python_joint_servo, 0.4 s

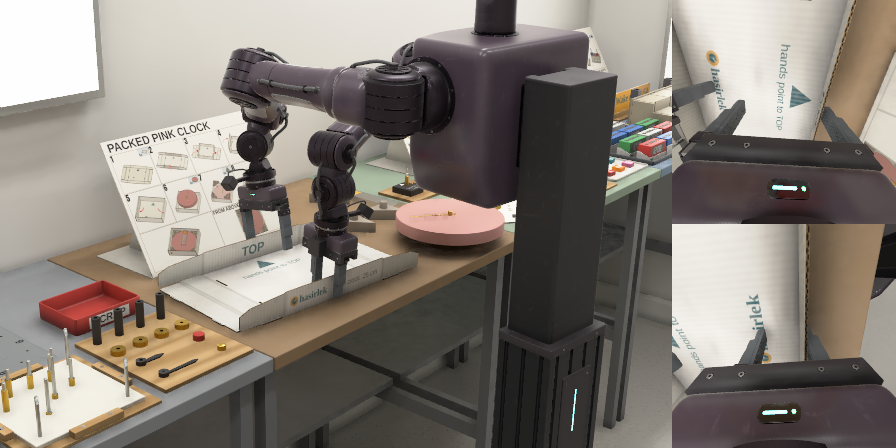R joints 86 -12 -116 86 -65 -7 97, 353 112 20, 8 0 -100, -100 -3 -8, 51. L joints 92 13 -119 64 -71 23 53, 535 115 63, -19 -1 -98, 98 3 -19, 110. Torso joints 817. Base. Camera -1012 1343 802, 69 -64 -33, -67 -74 1
right.servo_j([1.498, -0.214, -2.026, 1.500, -1.140, -0.122, 1.690])
right.gripper.move(0.051)
left.servo_j([1.608, 0.233, -2.084, 1.123, -1.231, 0.394, 0.930])
left.gripper.move(0.110)
torso.move(0.817)
base.move(0.000, 0.000, 0.000)

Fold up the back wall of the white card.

right.servo_j([1.496, -0.214, -2.032, 1.495, -1.137, -0.132, 1.689])
right.gripper.move(0.050)
left.servo_j([1.595, 0.288, -2.086, 1.262, -1.195, 0.344, 1.008])
torso.move(0.818)
